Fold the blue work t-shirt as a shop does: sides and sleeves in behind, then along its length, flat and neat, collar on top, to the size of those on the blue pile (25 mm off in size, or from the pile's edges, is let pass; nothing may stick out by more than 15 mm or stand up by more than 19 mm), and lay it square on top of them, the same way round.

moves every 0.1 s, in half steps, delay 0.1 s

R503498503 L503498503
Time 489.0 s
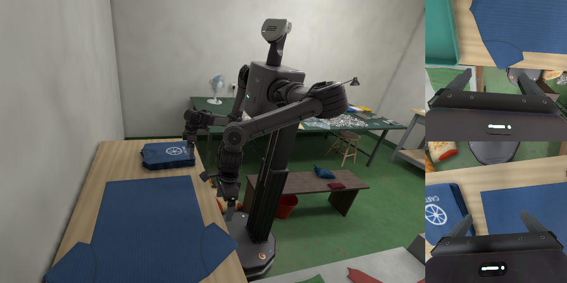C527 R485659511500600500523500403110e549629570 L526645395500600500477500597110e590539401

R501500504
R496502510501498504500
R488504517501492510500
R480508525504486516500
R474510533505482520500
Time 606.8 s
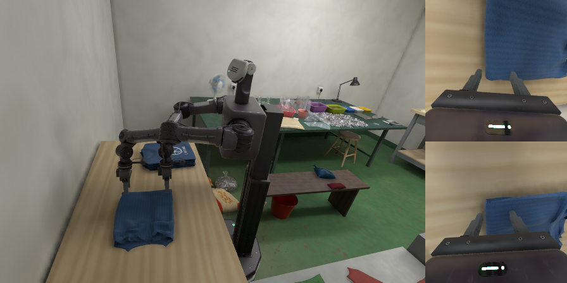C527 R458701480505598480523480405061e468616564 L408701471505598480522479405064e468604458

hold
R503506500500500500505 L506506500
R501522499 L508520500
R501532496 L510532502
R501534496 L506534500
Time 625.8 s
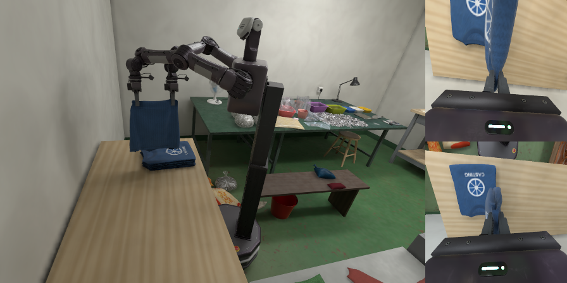C527 R450608563506599488542486411011e498525626 L404608543506599488542487410007e472535523

R475498526507474504500 L497500483506474503500e495510491
R473498526507474504500 L499498484504474504500e496498484
R471498525507474504500 L500498486506474506500e495492474
R471498525507474504500 L500500486506474506500e495494469
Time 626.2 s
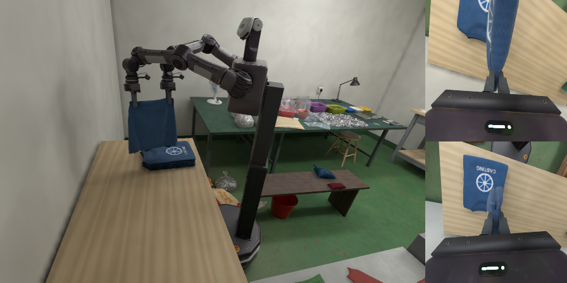C527 R443608568505600494559492420011e498522620 L402608540505600493559492420007e471533518

R468498525506474506500 L500498486506474506500e496492470
R468498525506474506500 L502500487506474506500e498492469
R468500525507474507500 L503500489507474507500e496492467
R467498523507474507500e493512473 L503498492507474507500
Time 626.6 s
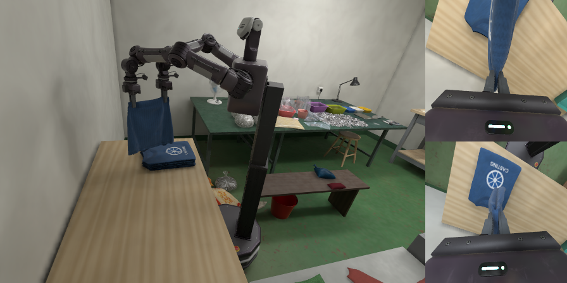C527 R435608573502600499574498433010e498521615 L401608537501600498574498433007e471530508

R467498523504474507500 L503498492507474507500
R467500521504474507500 L502498493505474509500
R464498521505474509500 L503498494504474507500
R464498521505474509500 L504498496504474507500
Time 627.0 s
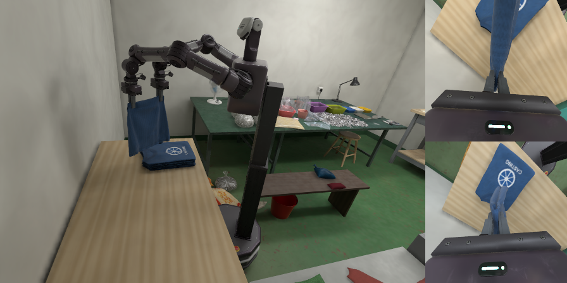C527 R427608577496600503586505449010e497523611 L400608535496600502586505449007e471529498

R466498519504474510500 L503498497505472509500
R466498519504474510500e490522490 L504496499504472510500
R464498518504474510500e489526488 L506498497504474510500
R464500518504474510500e489528491 L504498499504476510500
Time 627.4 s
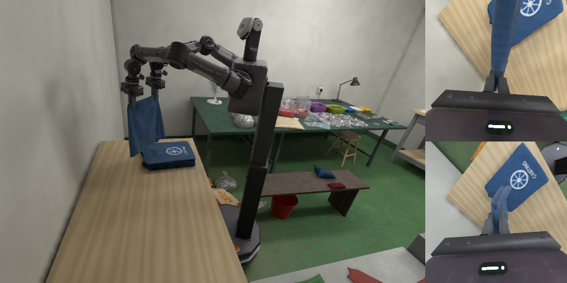C527 R418608581489599504594512467010e496525610 L400608534488599504594513468007e471529490

R463498516503474511500e489528494 L504498501503474511500
R462498515503474511500e489528494 L506498503503474511500
R462498515501474513500e487528493 L506498503501474510500
R464498512501474513500e489528497 L506498503501474510500
